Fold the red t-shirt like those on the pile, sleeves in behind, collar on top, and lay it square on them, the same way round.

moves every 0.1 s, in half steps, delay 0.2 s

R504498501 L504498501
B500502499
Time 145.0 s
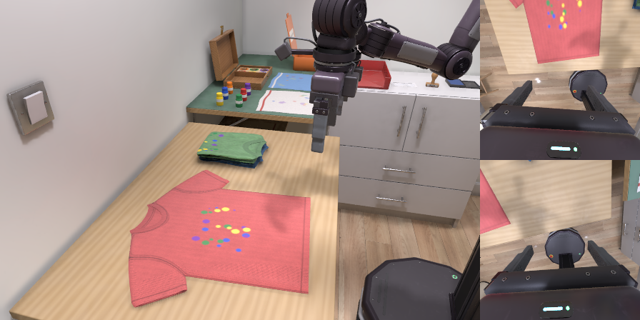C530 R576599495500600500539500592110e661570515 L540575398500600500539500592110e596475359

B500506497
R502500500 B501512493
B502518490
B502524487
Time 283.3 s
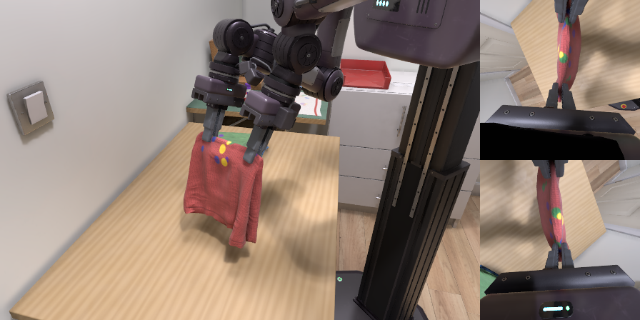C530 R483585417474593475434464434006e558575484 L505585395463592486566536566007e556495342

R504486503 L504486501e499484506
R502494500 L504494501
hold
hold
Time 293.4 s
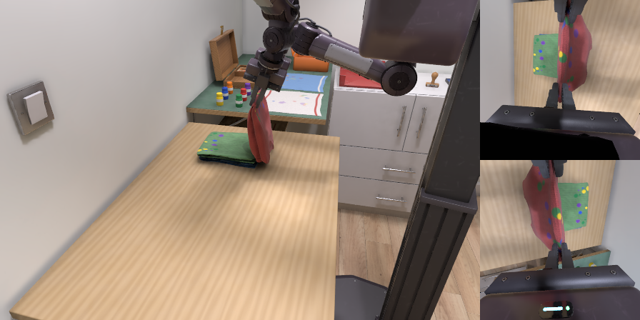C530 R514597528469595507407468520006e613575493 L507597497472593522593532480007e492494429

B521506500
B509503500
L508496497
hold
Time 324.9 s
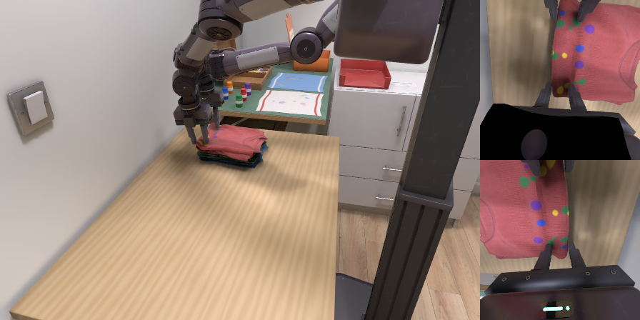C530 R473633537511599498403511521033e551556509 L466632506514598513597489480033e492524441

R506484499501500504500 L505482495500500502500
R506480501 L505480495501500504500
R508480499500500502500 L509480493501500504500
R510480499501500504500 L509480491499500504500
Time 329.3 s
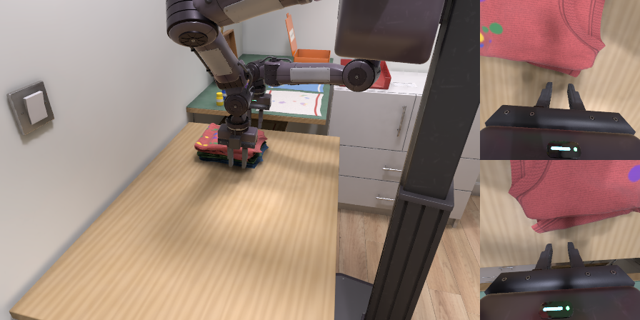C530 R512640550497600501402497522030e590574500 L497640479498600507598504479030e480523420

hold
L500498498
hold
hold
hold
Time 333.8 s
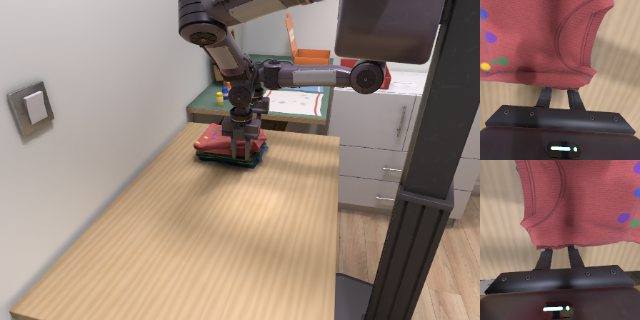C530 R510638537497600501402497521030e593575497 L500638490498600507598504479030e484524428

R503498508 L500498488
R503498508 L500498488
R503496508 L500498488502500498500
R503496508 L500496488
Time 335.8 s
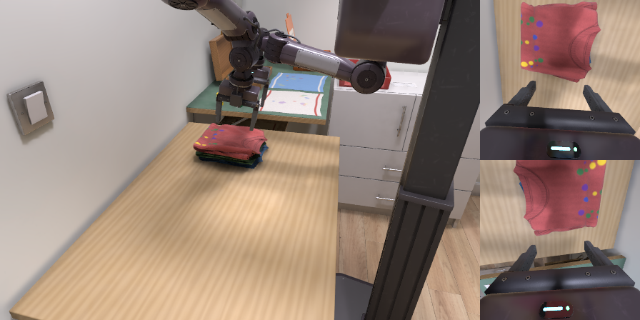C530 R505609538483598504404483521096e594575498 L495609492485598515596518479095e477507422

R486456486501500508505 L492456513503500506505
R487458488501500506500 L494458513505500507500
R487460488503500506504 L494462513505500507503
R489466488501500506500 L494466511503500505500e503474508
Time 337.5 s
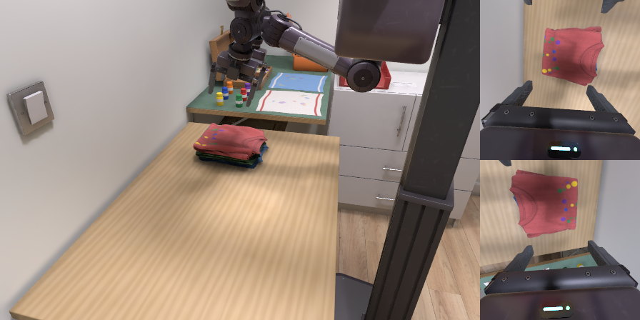C530 R499592534473596505406473521110e591574500 L491592499477595520594527479109e478496424

done
